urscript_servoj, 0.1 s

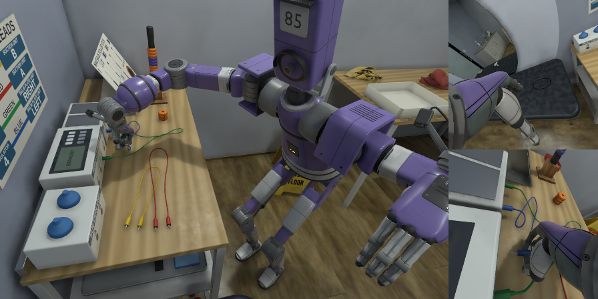R joints 113 64 -92 76 -104 94 -22, 514 -477 805, 30 12 -95, -75 -59 -31, 0, tips 10 38 105, 20 59 106, 6 45 63, -10 43 56. L joints 35 94 50 113 99 -103 26, 372 389 1165, 0 0 -100, -100 0 0, 96, tips 15 12 123, 21 -106 124, 4 -106 125, -13 -107 122. Torso joints 340. Base. Camera 728 386 1517, -52 -57 -64, -78 62 8
servoj([1.9763, 1.1127, -1.6066, 1.3272, -1.8075, 1.6493, -0.3925]) # right
rq_move(255) # right
set_thumb([0.010, 0.038, 0.105]) # right
set_index([0.020, 0.059, 0.106]) # right
set_middle([0.006, 0.045, 0.063]) # right
set_ring([-0.010, 0.043, 0.056]) # right
servoj([0.6116, 1.6339, 0.8661, 1.9695, 1.7248, -1.7936, 0.4584]) # left
rq_move(0) # left
set_thumb([0.015, 0.012, 0.123]) # left
set_index([0.021, -0.106, 0.124]) # left
set_middle([0.004, -0.106, 0.125]) # left
set_ring([-0.013, -0.107, 0.122]) # left
set_torso([0.340])
set_base([0.000, 0.000, 0.0000])

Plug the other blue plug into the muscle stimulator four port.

servoj([1.9814, 1.1643, -1.6377, 1.5045, -1.8977, 1.6794, -0.3686]) # right
set_thumb([0.017, 0.051, 0.100]) # right
set_index([0.022, 0.043, 0.093]) # right
set_middle([0.006, 0.046, 0.063]) # right
set_ring([-0.010, 0.042, 0.056]) # right
